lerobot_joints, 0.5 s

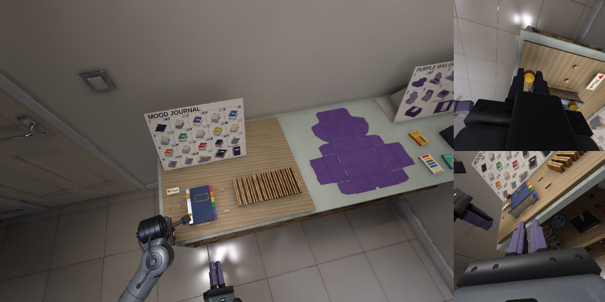R joints -24 7 -78 76 69 15 -135, 172 46 871, 94 20 -26, 5 -87 -48, 13. L joints -20 16 -25 119 48 -97 87, 277 217 889, 0 1 -100, 96 27 0, 22. Torso joints 574. Base. Head 0 62. Camera 224 0 1688, 47 0 -88, 0 -100 0
{"right_j1.pos": -23.9, "right_j2.pos": 6.7, "right_j3.pos": -77.6, "right_j4.pos": 76.4, "right_j5.pos": 69.4, "right_j6.pos": 14.6, "right_j7.pos": -135.4, "right_grip.pos": 14, "left_j1.pos": -19.8, "left_j2.pos": 16.3, "left_j3.pos": -25.3, "left_j4.pos": 119.2, "left_j5.pos": 48.3, "left_j6.pos": -96.7, "left_j7.pos": 87.0, "left_grip.pos": 24, "t1.pos": 574.3, "forward.pos": 0.0, "left.pos": 0.0, "turn_left.pos": 0.0, "pan.pos": -0.1, "tilt.pos": 62.1}

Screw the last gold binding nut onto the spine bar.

{"right_j1.pos": -23.9, "right_j2.pos": 6.7, "right_j3.pos": -77.6, "right_j4.pos": 76.4, "right_j5.pos": 69.4, "right_j6.pos": 14.6, "right_j7.pos": -135.4, "right_grip.pos": 14, "left_j1.pos": -7.5, "left_j2.pos": 17.7, "left_j3.pos": -34.5, "left_j4.pos": 113.2, "left_j5.pos": 55.9, "left_j6.pos": -102.6, "left_j7.pos": 120.5, "left_grip.pos": 17, "t1.pos": 574.3, "forward.pos": 0.0, "left.pos": 0.0, "turn_left.pos": 0.0, "pan.pos": -0.1, "tilt.pos": 62.1}
